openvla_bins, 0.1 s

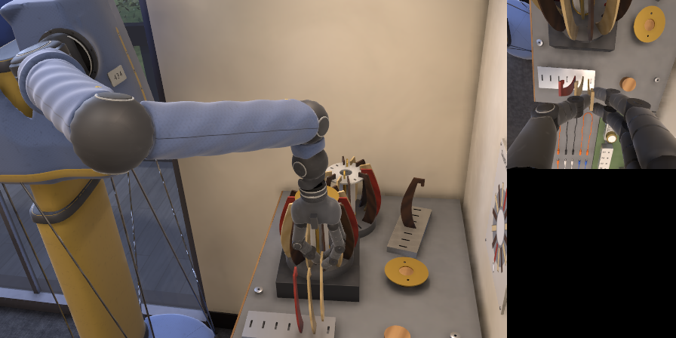R 161 208 1231, 16 85 50, 97 -4 -23, 0, tips 0 -11 175, 15 10 177, -15 10 178. Base. Camera 1071, -10 -86 -51

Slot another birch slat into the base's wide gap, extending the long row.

126 110 117 128 128 128 0 128 128 128 128 128 128 128 128 128 128 128 128
